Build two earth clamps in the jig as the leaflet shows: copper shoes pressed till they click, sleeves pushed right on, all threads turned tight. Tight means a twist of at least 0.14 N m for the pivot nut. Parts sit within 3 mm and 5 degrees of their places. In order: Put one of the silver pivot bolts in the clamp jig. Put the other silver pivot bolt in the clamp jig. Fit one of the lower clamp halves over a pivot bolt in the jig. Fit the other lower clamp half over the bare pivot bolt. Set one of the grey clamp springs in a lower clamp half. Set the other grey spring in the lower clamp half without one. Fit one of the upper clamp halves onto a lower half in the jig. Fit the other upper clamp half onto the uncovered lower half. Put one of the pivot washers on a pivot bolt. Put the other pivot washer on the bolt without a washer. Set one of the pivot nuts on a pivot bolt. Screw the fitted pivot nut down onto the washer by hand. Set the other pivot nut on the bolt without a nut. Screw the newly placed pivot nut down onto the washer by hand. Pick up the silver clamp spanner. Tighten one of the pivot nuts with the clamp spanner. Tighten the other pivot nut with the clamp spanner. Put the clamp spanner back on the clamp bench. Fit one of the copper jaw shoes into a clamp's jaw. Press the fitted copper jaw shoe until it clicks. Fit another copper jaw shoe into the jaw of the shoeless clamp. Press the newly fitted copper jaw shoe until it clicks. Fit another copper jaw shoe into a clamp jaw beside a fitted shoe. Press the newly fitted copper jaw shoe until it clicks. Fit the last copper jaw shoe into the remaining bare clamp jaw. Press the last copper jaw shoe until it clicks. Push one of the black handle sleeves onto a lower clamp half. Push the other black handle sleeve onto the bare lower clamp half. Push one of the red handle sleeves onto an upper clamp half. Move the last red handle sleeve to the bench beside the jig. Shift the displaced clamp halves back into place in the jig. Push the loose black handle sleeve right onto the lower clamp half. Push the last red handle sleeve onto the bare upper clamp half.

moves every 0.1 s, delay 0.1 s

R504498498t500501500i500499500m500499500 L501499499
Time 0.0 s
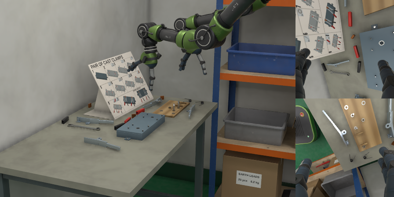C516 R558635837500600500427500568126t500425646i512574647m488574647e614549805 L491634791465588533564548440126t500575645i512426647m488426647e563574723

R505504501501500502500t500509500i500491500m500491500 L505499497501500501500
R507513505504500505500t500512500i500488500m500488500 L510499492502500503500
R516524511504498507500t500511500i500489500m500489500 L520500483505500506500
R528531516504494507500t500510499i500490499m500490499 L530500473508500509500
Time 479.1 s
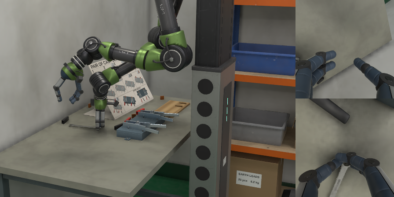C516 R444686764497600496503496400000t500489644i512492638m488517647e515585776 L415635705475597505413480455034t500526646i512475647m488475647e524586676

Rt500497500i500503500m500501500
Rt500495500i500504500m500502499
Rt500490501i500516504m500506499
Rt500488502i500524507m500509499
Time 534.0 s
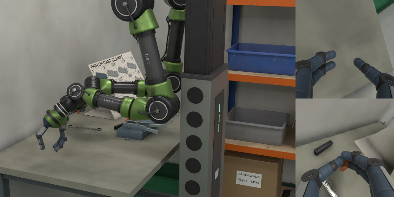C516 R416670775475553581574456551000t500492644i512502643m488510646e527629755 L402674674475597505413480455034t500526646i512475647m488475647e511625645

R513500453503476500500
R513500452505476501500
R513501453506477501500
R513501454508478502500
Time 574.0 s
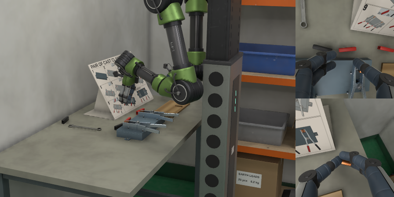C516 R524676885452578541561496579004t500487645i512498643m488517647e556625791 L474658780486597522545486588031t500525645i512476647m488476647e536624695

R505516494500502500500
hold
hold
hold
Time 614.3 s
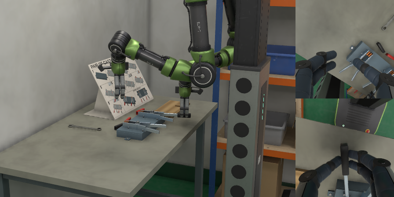C516 R542676781500600498489498401008t500487645i512513645m488512646e612599809 L468634719500600500484500599031t500525645i512476647m488476647e551604687

R477500502501502500500
R473500502
R472499502500502500500
R477499502
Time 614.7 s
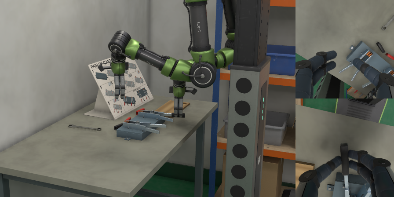C516 R534676782500600498487498401008t500487645i512513645m488512646e607601803 L468634719500600500484500599031t500525645i512476647m488476647e551604687

R483499502501501500500
R489499501
R494500500
hold
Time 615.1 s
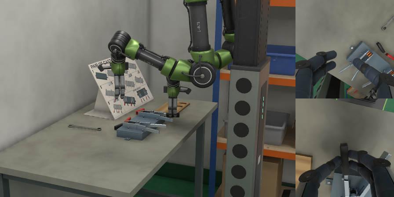C516 R529676783500600499486499401008t500487645i512513645m488512646e604602800 L468634719500600500484500599031t500525645i512476647m488476647e551604687

hold
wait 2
Rt500509496i500493497m500491496
Rt500499500i500499500m500499500
Rt500499500i500501500m500501500
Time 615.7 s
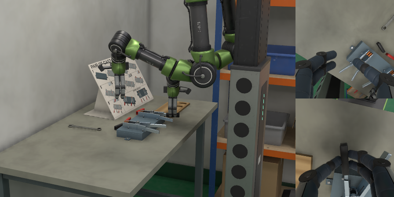C516 R529676783500600499486499401009t500487645i512513645m488512646e604602800 L468634719500600500484500599031t500525645i512476647m488476647e551604687

Rt500498500i500503500m500503500
Rt500497500i500504500m500504500
Rt500493500i500508501m500508500
Rt500492500i500506501
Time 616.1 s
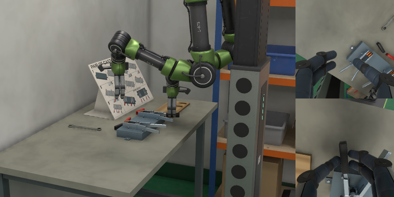C516 R528676783500600499486499401016t500483645i512516646m488516646e603603800 L467634719500600500484500599031t500525645i512476647m488476647e551604687

Rt500495500
hold
hold
R500495500
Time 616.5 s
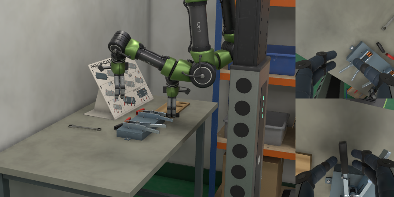C516 R528676783500600499486499401027t500477646i512521646m488522647e603603800 L467634719500600500484500599031t500525645i512476647m488476647e551604687

R500486500
R493476498499497499500i500501500
R481467495498491498500
R464468490496483497500t500502500i500499500m500498500
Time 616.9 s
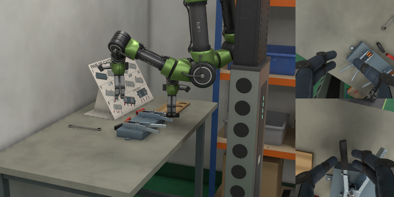C516 R526670782501600498490498401028t500477646i512522646m488522647e603603799 L468634719500600500484500599031t500525645i512476647m488476647e551604687

R449478487495476495500t500509497i500493498m500493498
R438489484494471494500t500503499i500498499m500498499
R432496483493468494500t500510497i500492498m500492498
R430498482492467495500t500500501i500500501m500499500
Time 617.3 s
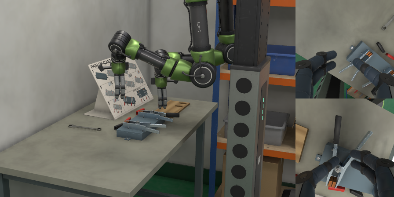C516 R507664778509599492520490403017t500483644i512518645m488517645e587605792 L467634719500600500484500599031t500525645i512476647m488476647e551604687

R430499482491468496500t500507498i500495499m500494499
R431500483490468497500t500494502i500503502m500504502
R432501483489468498500i500503501
R435508484489470499500t500494502
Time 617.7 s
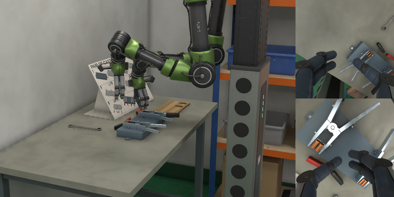C516 R486664773518598487550480416015t500484644i512516646m488516646e566604787 L467634719500600500484500599031t500525645i512476647m488476647e551604687

R442518485489473499500m500502500
R456524488491480500500
R473524492494487500500
R488518496
